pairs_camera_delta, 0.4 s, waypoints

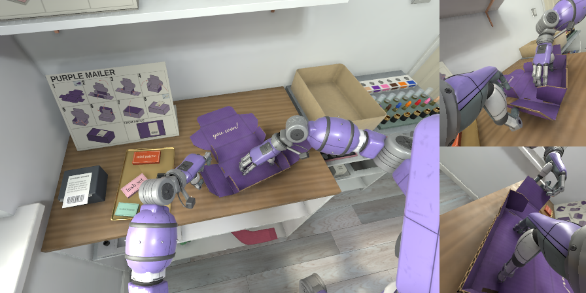R 148 81 835, -2 50 87, -95 26 -17, 96, tips 15 -13 123, 21 105 124, 4 106 125, -12 107 122. L -45 90 735, 32 35 88, -34 91 -24, 30, tips 16 -16 107, 16 -78 107, 6 -43 74, -10 -40 66. Base. Camera 1548, 0 -57 -82

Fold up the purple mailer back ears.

R: position x=+0 y=+4 z=+7 rotation rx=+0.0 ry=+1.8 rz=-0.3 thumb thumb_x=+1 thumb_y=+0 thumb_z=+1 index index_x=+0 index_y=+1 index_z=+0 middle middle_x=-1 middle_y=+6 middle_z=+0 ring ring_x=+0 ring_y=+0 ring_z=+0 | L: position x=+45 y=-31 z=-9 rotation rx=+0.2 ry=+0.2 rz=-0.1 grip=-1 thumb thumb_x=+0 thumb_y=-1 thumb_z=+0 index index_x=+0 index_y=+0 index_z=+0 middle middle_x=+0 middle_y=+0 middle_z=+0 ring ring_x=+0 ring_y=+0 ring_z=+0 | base forward=+1 left=+0 turn_left=+0.0
